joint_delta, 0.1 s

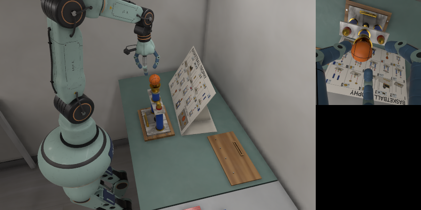R joints -33 -1 114 -4 62 -39, 314 197 377, 0 0 -100, 28 96 0, 63, tips 0 -40 146, 34 20 146, -34 20 147. Torso joints 291. Base. Camera 173 -779 1010, 14 73 -66, 97 -22 -4

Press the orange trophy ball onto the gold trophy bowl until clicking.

R447477567492460554499t500501500i500500500m500500500 B500500500
